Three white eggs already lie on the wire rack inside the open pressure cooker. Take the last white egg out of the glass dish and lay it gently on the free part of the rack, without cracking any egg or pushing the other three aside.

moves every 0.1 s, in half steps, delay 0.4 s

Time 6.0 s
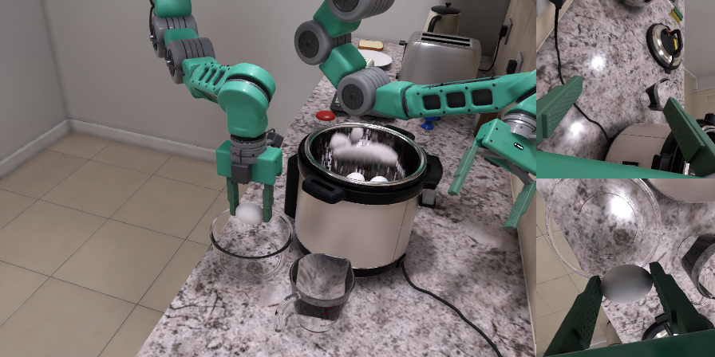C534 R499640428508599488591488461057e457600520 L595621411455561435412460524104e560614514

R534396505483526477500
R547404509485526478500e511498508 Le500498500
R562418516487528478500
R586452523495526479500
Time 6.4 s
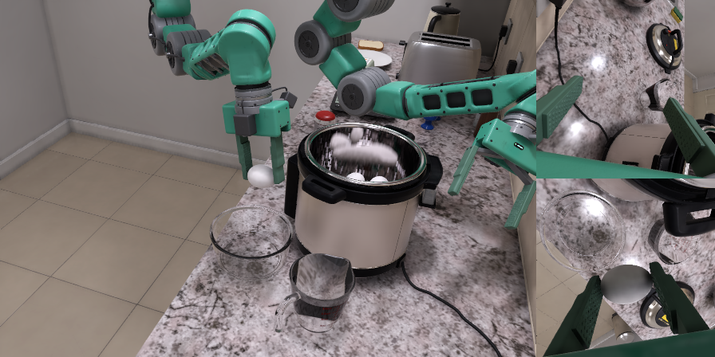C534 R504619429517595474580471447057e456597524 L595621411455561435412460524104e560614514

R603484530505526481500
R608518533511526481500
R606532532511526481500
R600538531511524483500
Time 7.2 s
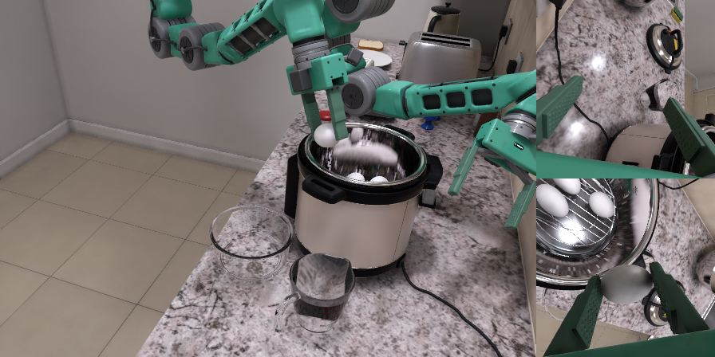C534 R537608438529589464546454424057e465595526 L595621411455561435412460524104e560613514

R510504503500502498500
hold
hold
hold
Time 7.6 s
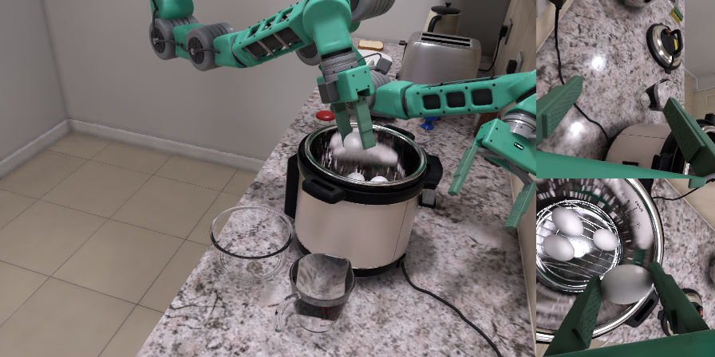C534 R548613441531588465536455418057e469595527 L595621411455561435412460524104e560613514

R496514501507500509500
R491532505515502519500
R489554508524502530500
R486568512531502539500
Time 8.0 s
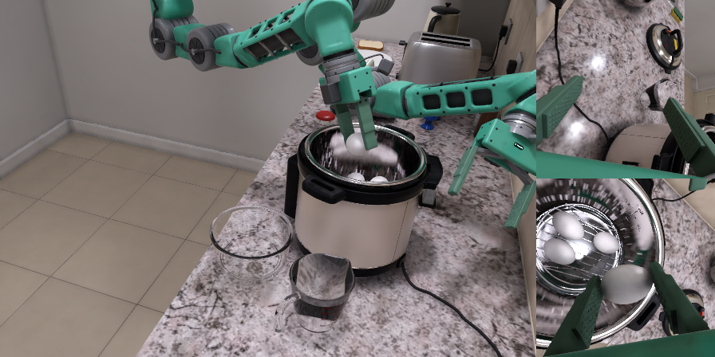C534 R548613441532588465536455418057e469595527 L595621411455561435412460524104e560613514

R484576514536502546500
R482574513534502546500e556454452 Le500498500
R484572510523502532500
R491572507512502516500
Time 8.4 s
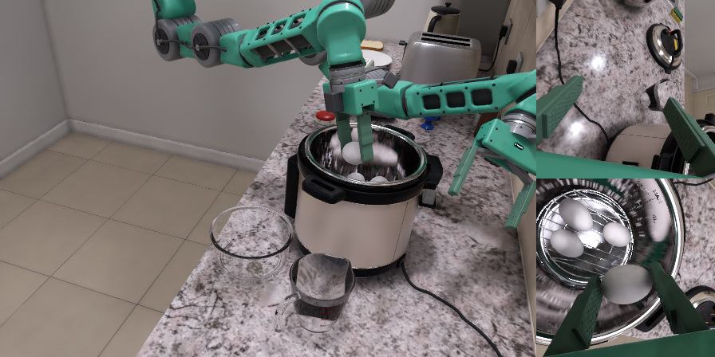C534 R546622443515596478541474413057e474589522 L595621411455561435412460524104e560613514

R495564503
R500556502
R500544500500500500500
R500536500
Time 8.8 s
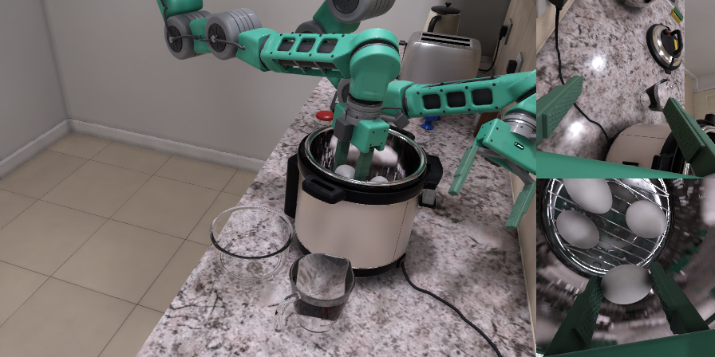C534 R543635445492600495543499410057e482583515 L595621411455561435412460524104e560613514

R500520498
hold
hold
hold
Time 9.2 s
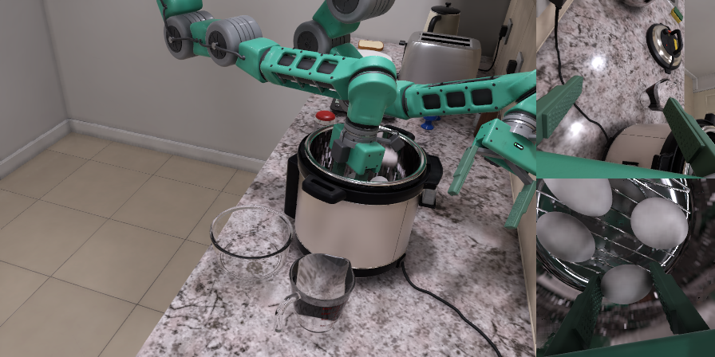C534 R543646445491600496543500410057e482588515 L595621411455561435412460524104e560613514

hold
R500502500
R500504500
R500506500
R500506500
R500506500
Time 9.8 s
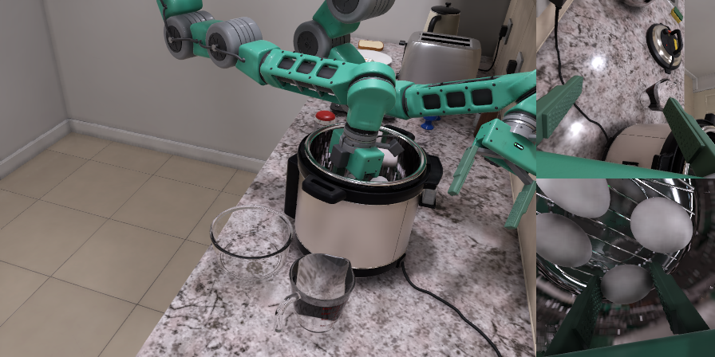C534 R543647445491600496543500410057e482588515 L595621411455561435412460524104e560613514

R500506500
R500506500
R500500500
hold
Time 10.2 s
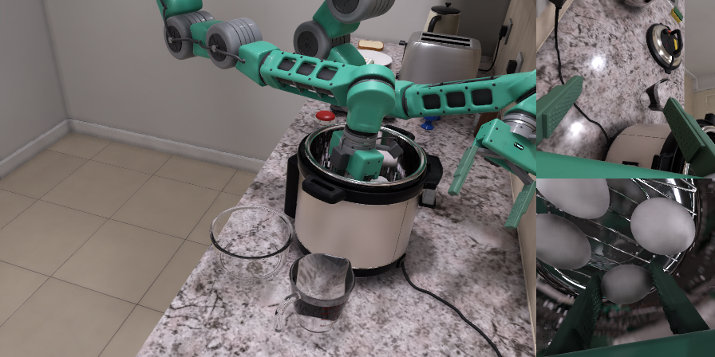C534 R543648445491600496543500410057e482588515 L595621411455561435412460524104e560613514

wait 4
R500500502500500500510
R500500502500500500508
hold
R500500500
hold
hold
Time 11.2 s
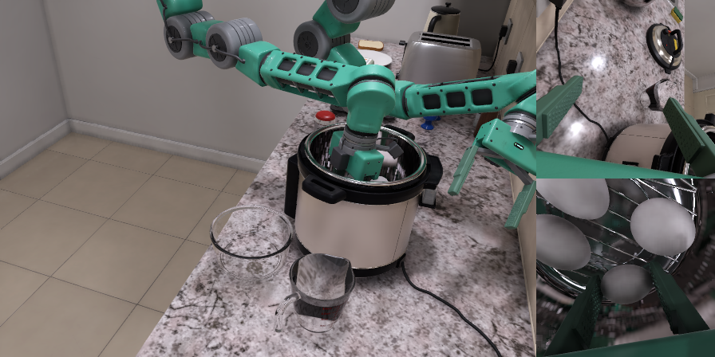C534 R543648445491600496543500410057e482588515 L595621411455561435412460524104e560613514

R500492500
R500480500e500504500 Le500498500
R500464500e502500500
R500456500e502492498
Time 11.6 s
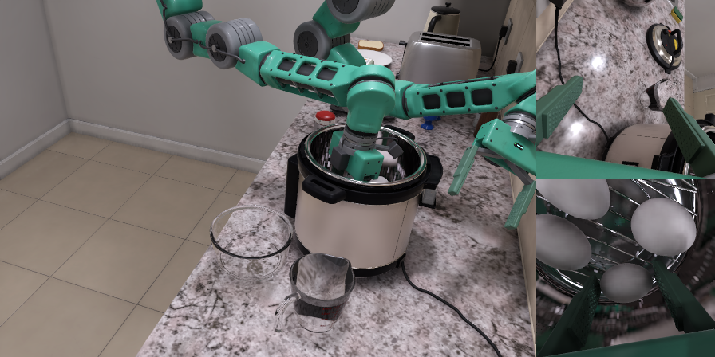C534 R543648445491600496543500410065e482588515 L595621411455561435412460524104e560613514

R500442500
R500428500
R502416502497498495539
R504414503490498486500
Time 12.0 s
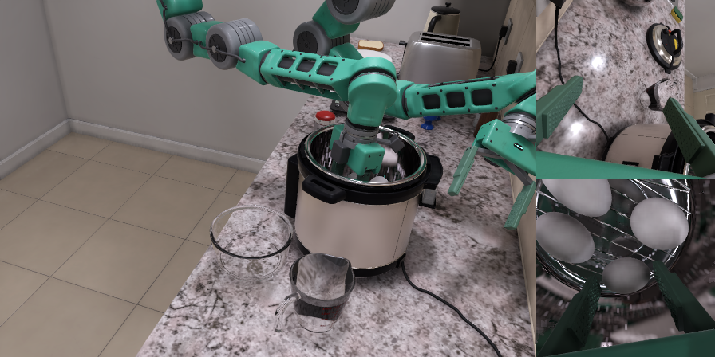C534 R543644445491600496543500410065e482589515 L595621411455561435412460524104e560613514

R505418505483498477500
R507420505480500473500
R509420509478498470500e467530533 Le500498500
R508422513478498470500
